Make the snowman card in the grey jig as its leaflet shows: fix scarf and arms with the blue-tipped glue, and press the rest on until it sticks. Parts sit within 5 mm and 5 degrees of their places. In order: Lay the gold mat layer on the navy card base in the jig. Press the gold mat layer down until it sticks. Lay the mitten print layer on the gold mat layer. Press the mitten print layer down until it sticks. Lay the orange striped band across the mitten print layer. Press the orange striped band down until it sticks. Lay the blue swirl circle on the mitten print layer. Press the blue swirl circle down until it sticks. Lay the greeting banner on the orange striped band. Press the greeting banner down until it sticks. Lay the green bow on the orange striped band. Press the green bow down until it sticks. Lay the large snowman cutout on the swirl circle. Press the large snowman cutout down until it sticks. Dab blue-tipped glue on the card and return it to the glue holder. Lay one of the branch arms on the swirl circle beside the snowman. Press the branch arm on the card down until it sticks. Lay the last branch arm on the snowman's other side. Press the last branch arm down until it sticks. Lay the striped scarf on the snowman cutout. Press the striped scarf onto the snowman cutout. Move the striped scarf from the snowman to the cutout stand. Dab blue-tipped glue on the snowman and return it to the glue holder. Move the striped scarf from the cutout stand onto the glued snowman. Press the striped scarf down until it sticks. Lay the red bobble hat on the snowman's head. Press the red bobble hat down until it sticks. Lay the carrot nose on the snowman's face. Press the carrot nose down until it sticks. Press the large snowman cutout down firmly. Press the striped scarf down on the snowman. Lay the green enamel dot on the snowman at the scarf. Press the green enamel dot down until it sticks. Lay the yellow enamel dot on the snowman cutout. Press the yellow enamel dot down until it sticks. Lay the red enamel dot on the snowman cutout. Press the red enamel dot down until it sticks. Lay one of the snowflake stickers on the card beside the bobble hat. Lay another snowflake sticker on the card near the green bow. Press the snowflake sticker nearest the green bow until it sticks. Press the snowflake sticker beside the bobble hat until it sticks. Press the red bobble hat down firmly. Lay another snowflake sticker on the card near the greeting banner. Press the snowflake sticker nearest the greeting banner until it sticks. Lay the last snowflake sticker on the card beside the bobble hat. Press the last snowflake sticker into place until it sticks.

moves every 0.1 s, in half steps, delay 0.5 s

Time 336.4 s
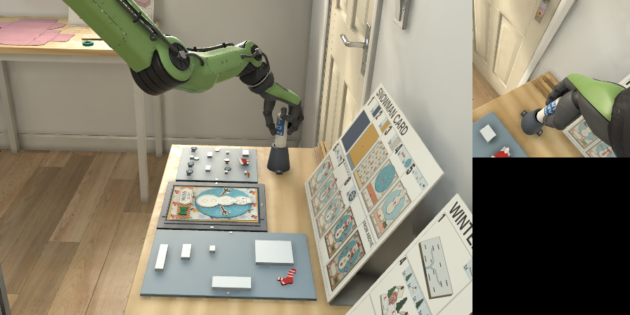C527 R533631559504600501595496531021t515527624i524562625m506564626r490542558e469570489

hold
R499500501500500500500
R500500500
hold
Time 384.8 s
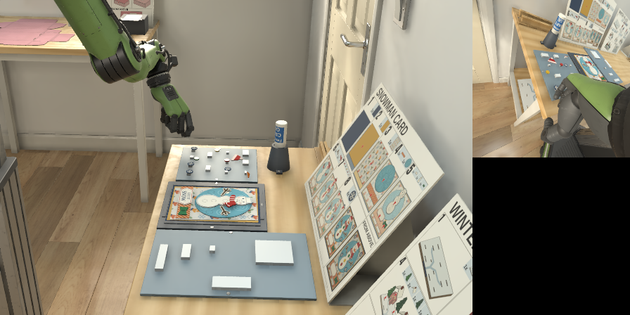C527 R462650592493599513567514427029t516516607i516577607m506543575r490540566e438580533

B510500478
B517499462
R501502502 B523499448
R503502501 B528498437
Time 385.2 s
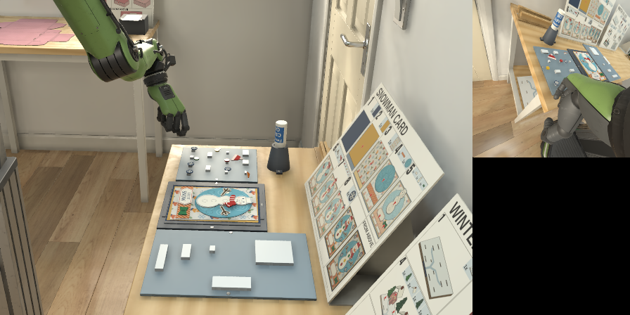C527 R461650593492599513566515427029t516516607i516577607m506543575r490540566e437580535

B532498431
B533498428
B533498429
B531498431
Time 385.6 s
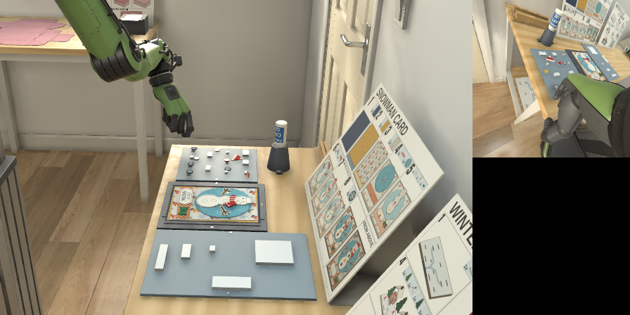C527 R466650591493599514562515423029t516516607i516577607m506543575r490540566e440580534

R499500499500502500500 B527499439
B522499451
R498498499500500500500 B515499465
B508500480
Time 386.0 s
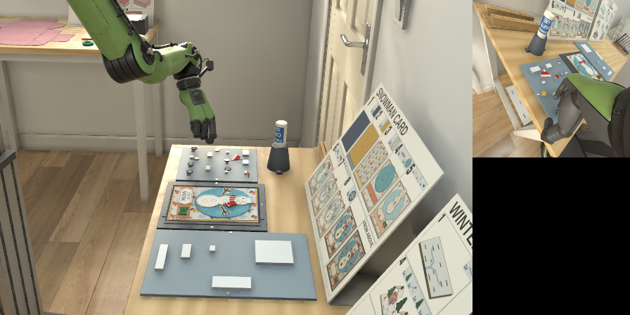C527 R485650582495599515546515412029t516516607i516577607m506543575r490540566e447580531

hold
R498498499
hold
hold
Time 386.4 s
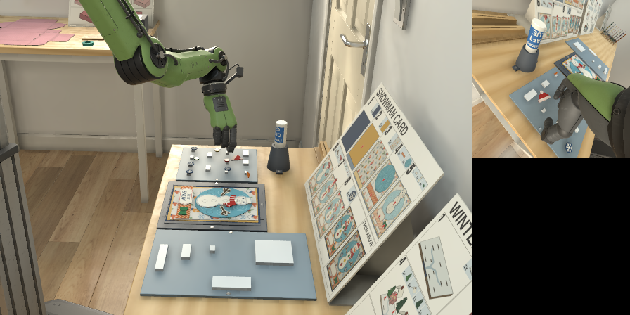C527 R499650572498599515529515405029t516516607i516577607m506543575r490540566e453580528

B500500500
hold
hold
hold
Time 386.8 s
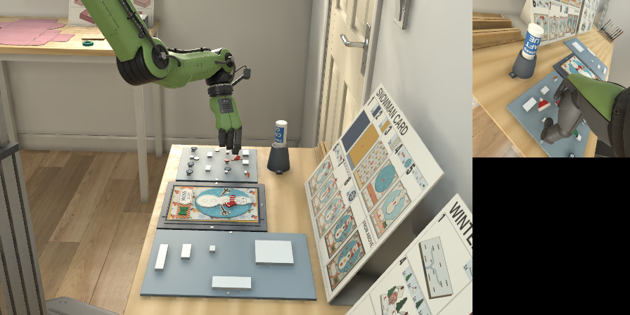C527 R501650569498599515526515405029t516516607i516577607m506543575r490540566e455580528

R507512500
R514526500499502502500
R513528502
R506522502500502503500
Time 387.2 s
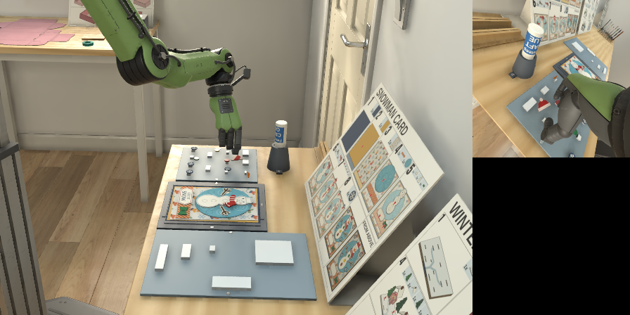C527 R501650569498599515526515405029t516516607i516577607m506543575r490540566e455580528

R500516500
R500512500
hold
hold
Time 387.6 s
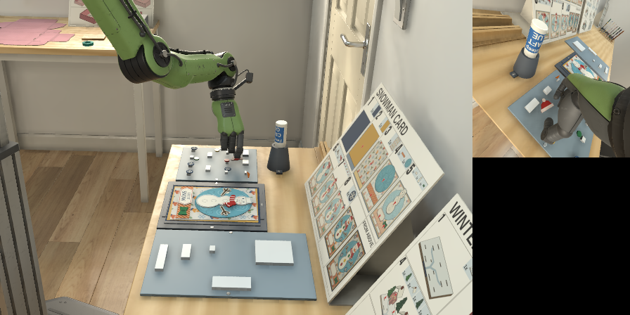C527 R503653569498599515525515404029t516516607i516577607m506543575r490540566e455580529

R500500500
hold
hold
R499500504500502500500
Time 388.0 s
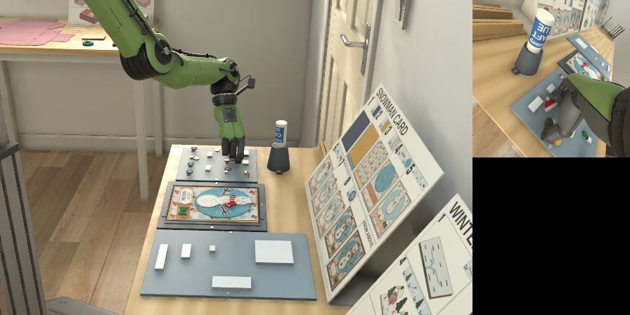C527 R504656569497599515524516404029t516516607i516577607m506543575r490540566e456579532

R497500510499504502500
R497500515499506502500
R498500513500506500500
R498500513500506500500
R498500513499506502500
R497500515499506502500
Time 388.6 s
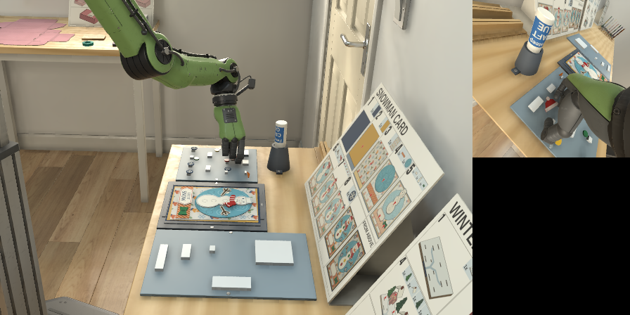C527 R504657570497599515524516404029t516516607i516577607m506543575r490540566e456579533

R498500513500506500500
R498500513500506500500
R498500513499506502500
R498498513499506502500
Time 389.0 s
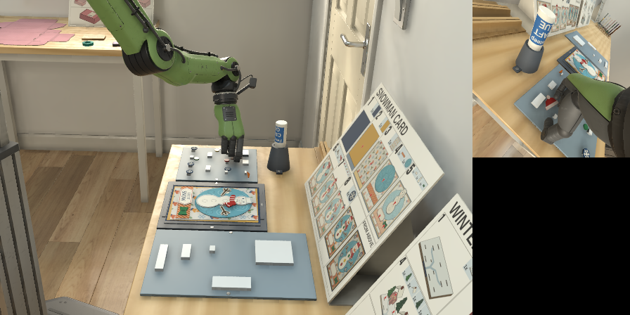C527 R503657572497599515519516403029t516516607i516577607m506543575r490540566e456578536

R499498512
R499496504500500500500
R498490499500496500500
R498482496501494498500
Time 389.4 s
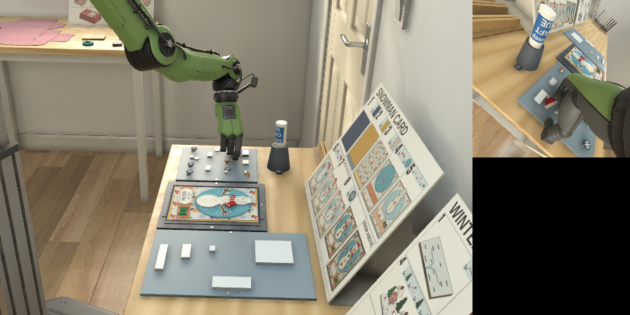C527 R503657575496599515515516402029t516516607i516577607m506543575r490540566e457576540

R497476498500492500500
R490474500502488501500
R487474501500486503500
R490484500
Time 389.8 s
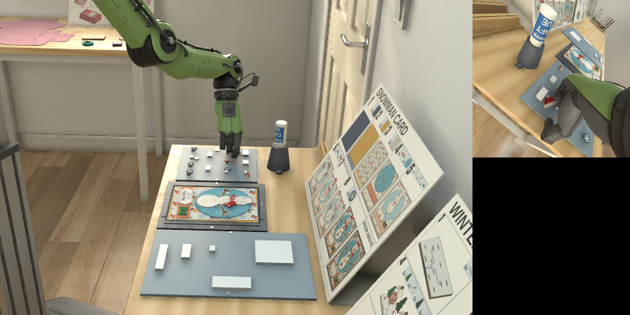C527 R502656577496599515513516402029t516516607i516577607m506543575r490540566e457575543

hold
hold
hold
R499500502
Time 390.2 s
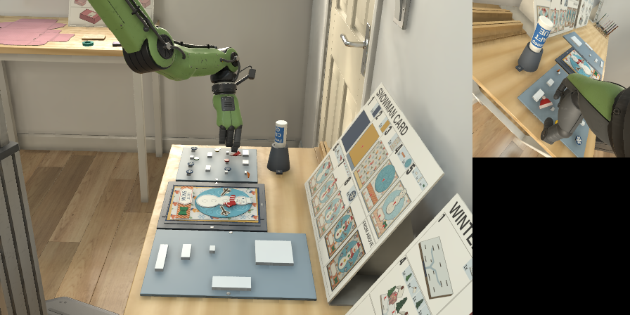C527 R501651577495599515520516403029t516516607i516577607m506543575r490540566e456577539

hold
R499500502
hold
hold
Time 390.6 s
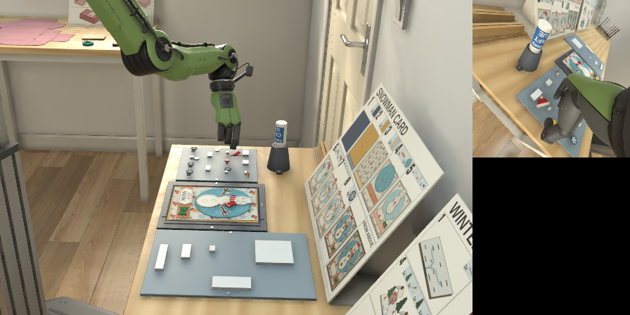C527 R500650577494599515522516404029t516516607i516577607m506543575r490540566e455578537

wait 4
R491500496497508500500t500502500i500499500
R481502492493518500500t501505499i501495499m500500498r500500499
R474502489488528499500t500502500i500498500m500500499r501500500
R472502485484532498500t500504499i500497499
R469502485482534497500t500499500i500501501m500500501
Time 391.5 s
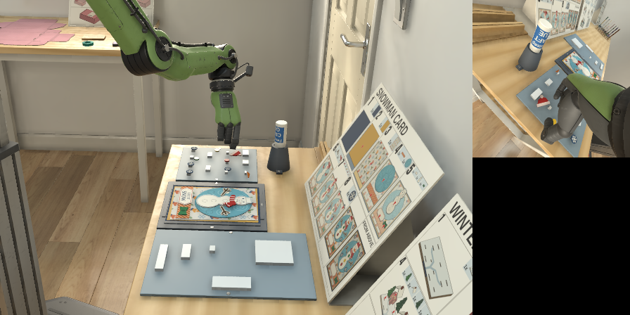C527 R500650577494599515522516404029t516516607i516577607m506543575r490540566e455578537

R469502485482534497500
R474502489484528498500r499500500
R480502491487522498500
R489502495491512499500
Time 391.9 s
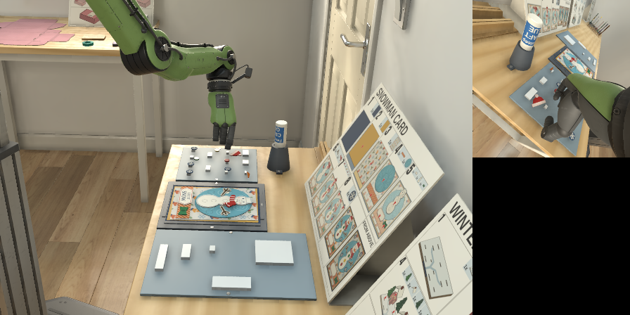C527 R497650575496599511511512401024t516520606i517574607m506544573r490540566e455578538

R495500497
R498500499
hold
R500500500500500500500
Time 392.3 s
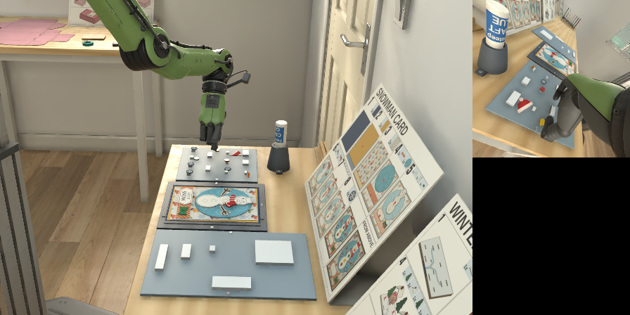C527 R491651572499600500488500401025t516519606i517575608m506543574r490540566e453577543

B501500505
B504500515
B506500527
R499500504 B509500538
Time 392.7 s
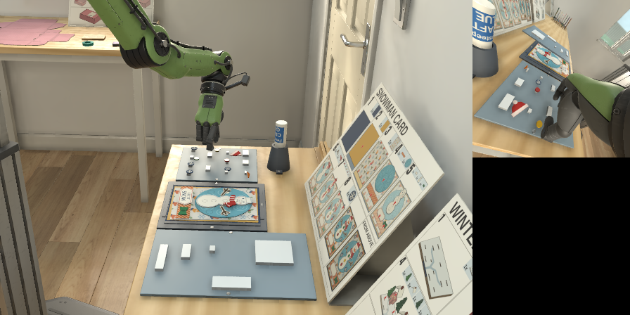C527 R490651571499600496483496402025t516519606i517575608m506544574r490540566e453577544

B511501549
B514501558
R499500502 B515501565
B517501571
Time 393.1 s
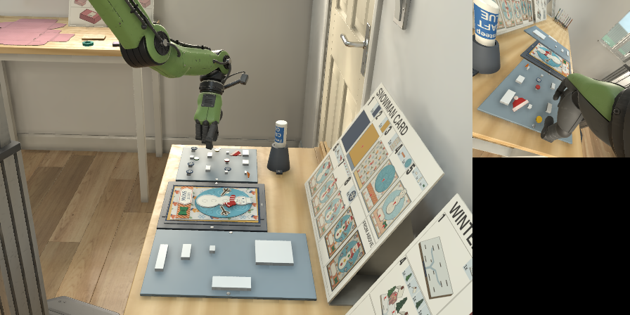C527 R489651575499600497485497401025t516519606i517575608m506544574r490540566e453577546

R499500501 B518501577
B519501581
B520502583
B520502584
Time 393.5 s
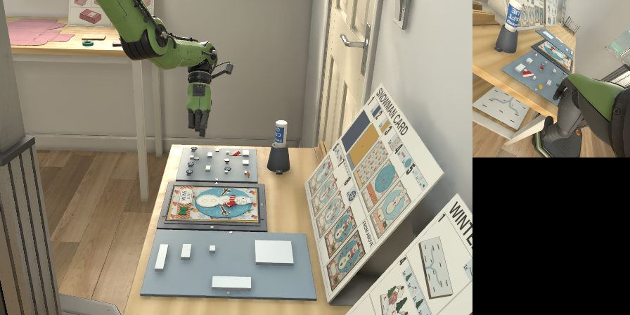C527 R481651596500600497500497400025t516519606i517575608m506544574r490540566e450577561

B520502584
B519502581
B519501577
B517501571
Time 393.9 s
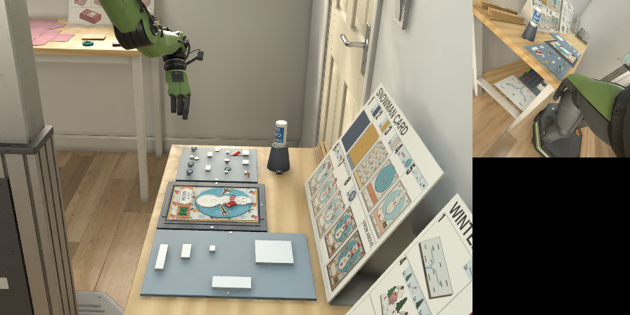C527 R463651625500600496522496402025t516519606i517575608m506544574r490540566e441577584

B515501565
B513501558
B512501548
B509501537
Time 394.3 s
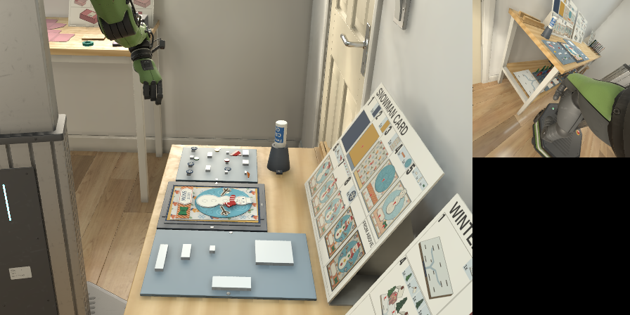C527 R438651652501600497544496410025t516519606i517575608m506544574r490540566e426577607

B506500526
R502500500 B504500515
R504500498 B502500505
B501500495
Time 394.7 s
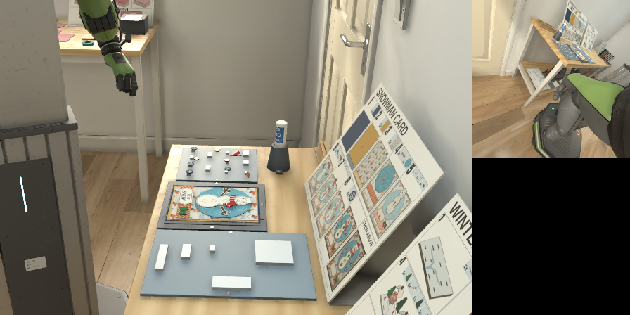C527 R415651667502600497560496420025t516519606i517575608m506544574r490540566e411577622

B502500486
B504500477
B505500468
B506500460
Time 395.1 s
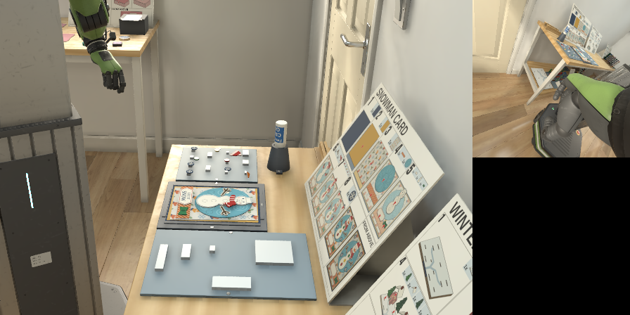C527 R406651672502600497565496424025t516519606i517575608m506544574r490540566e403577627

R502500500 B507500453
B509500446
B510500439
B511500432
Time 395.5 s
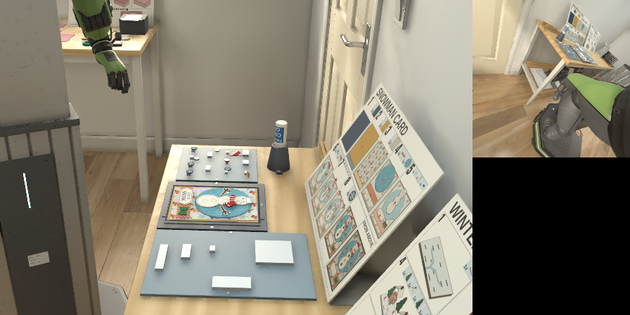C527 R411651671502600497562496421025t516519606i517575608m506544574r490540566e405577627

B511499427
B512499423
B513499420
B514499416
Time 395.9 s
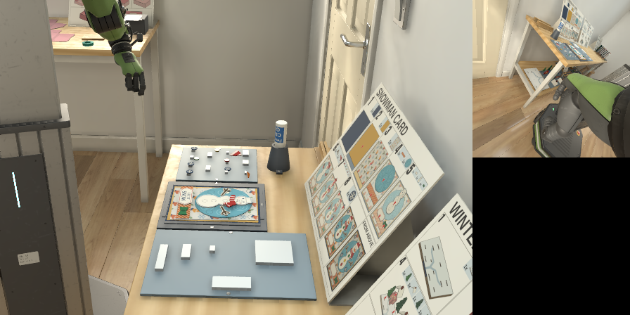C527 R426651667502600497550496414025t516519606i517575608m506544574r490540566e414577624

R500500500 B514499413
B514499411
B514499411
B515499411
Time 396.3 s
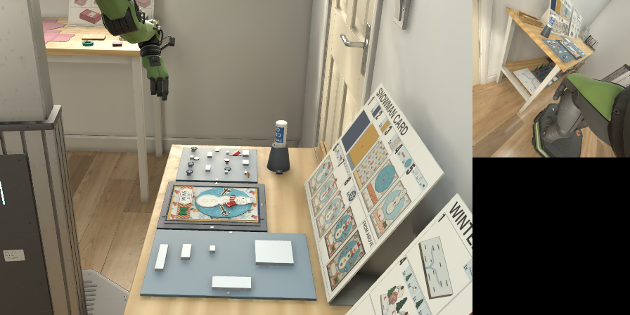C527 R448651658501600496531496405025t516519606i517575608m506544574r490540566e427577618

B515499413
B514499415
B513499417
B512499421
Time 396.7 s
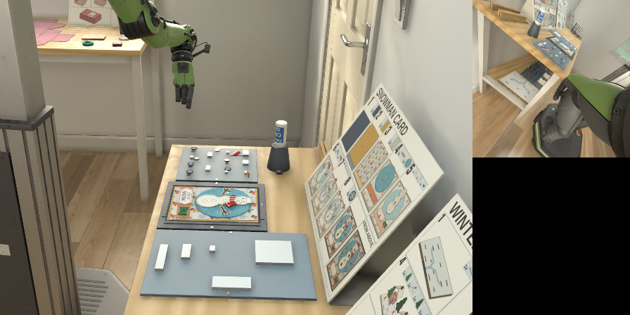C527 R471651641500600496507496400025t516519606i517575608m506544574r490540566e440577608

B512499426
B511499431
B511499437
B509499444
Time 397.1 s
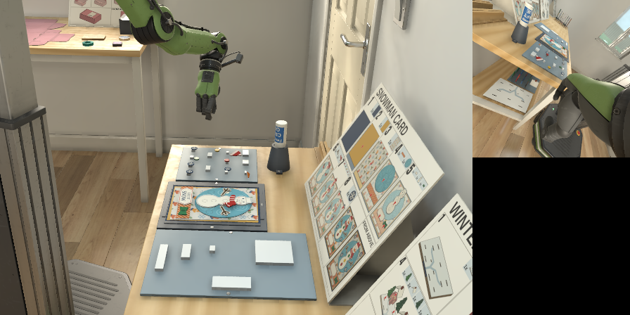C527 R488651619499600496482496402025t516519606i517575608m506544574r490540566e451577595

B508500451
B507500458
R498498499 B506500466
B504500474
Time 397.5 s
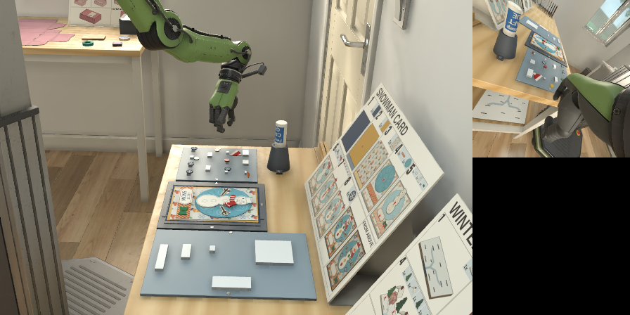C527 R499651597498600497462496407025t516519606i517575608m506544574r490540566e457577581

R500500502 B502500483
hold
R500498502
hold
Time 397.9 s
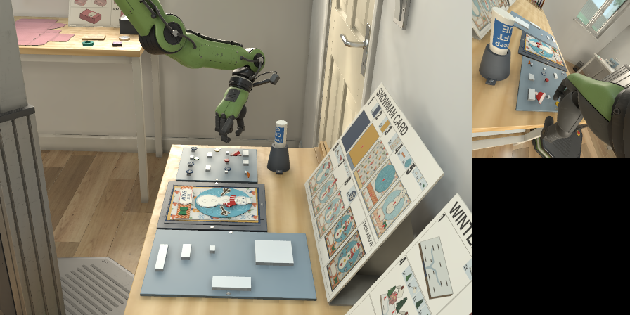C527 R503651582498600497450496413025t516519606i517575608m506544574r490540566e459577571

hold
hold
hold
hold
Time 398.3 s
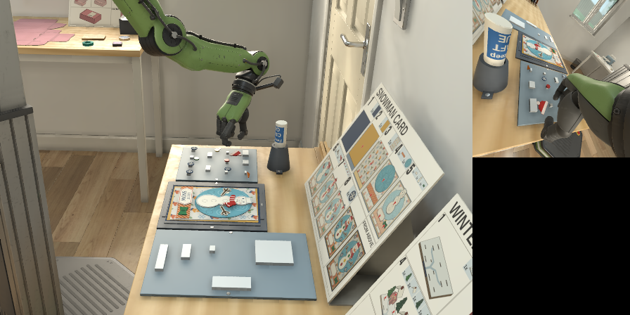C527 R504651578498600497446496416025t516519606i517575608m506544574r490540566e460577567

hold
hold
hold
hold
R500500498
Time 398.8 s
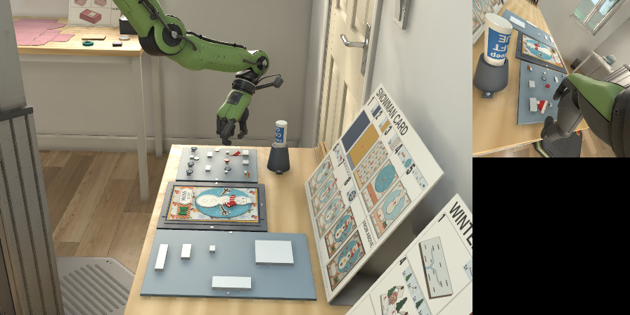C527 R504651578498600497447496416025t516519606i517575608m506544574r490540566e460577568

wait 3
R500512492
R498524481
R498528481
R499526487
R501518496
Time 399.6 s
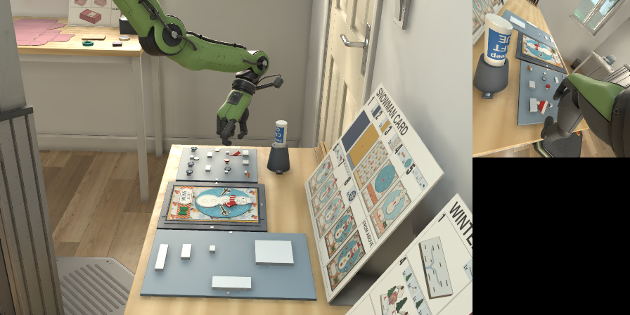C527 R504651578498600497447496416025t516519606i517575608m506544574r490540566e460577568

R500512500
R500506502
hold
hold
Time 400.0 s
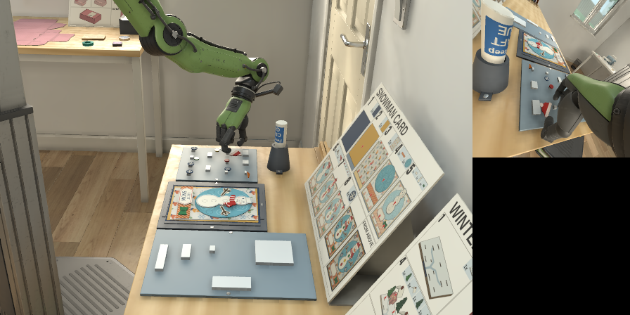C527 R504655575498600497447496416025t516519606i517575608m506544574r490540566e460577567

Rt500503500i500496500
R500500500500500500500t500504500i500495500
Rt501504500i501495500
Ri501495500
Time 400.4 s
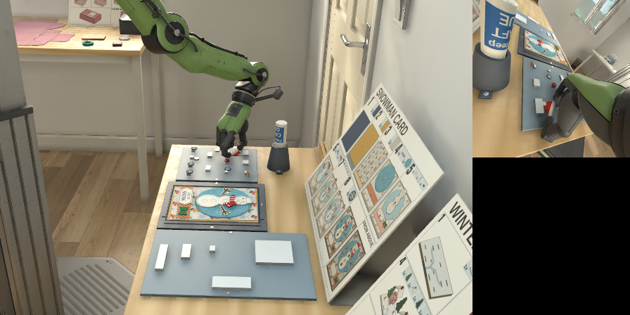C527 R504658575498600497446497416025t516519606i517575608m506544574r490540566e461576569

Ri501495500
Rt500499500i500499499
Rt500502499i500497498m500500498r500500499
Rt500504499i501496498m500500497r500500497
Ri501495498m500500497
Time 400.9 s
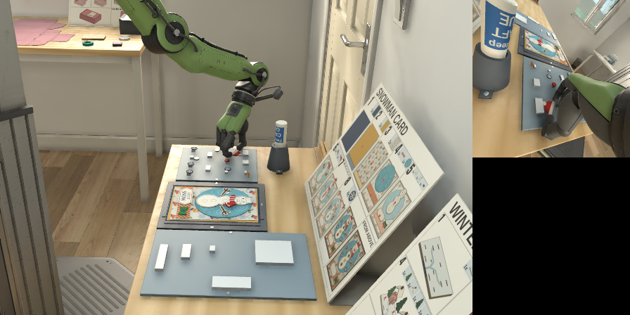C527 R504658575498600498446497416019t516523606i517570608m506544574r490540566e461576569

R500502500t500504499i501493498m500500497r500500497
Rm500500497r500500497
Rm500500497
R500500500m500500497r500501497
hold
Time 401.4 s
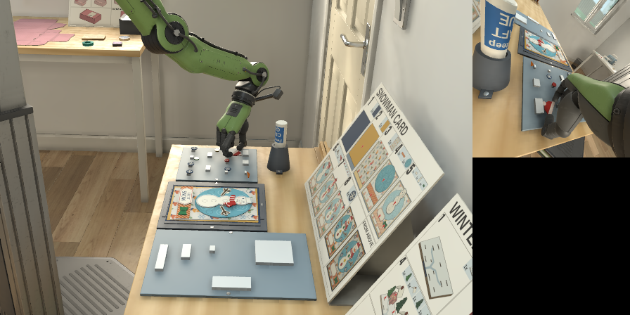C527 R504658575498600498446497416018t517523606i517569608m506544572r490540564e461576569

Rm500500497r500501497
hold
Rm500500497r500501498
hold
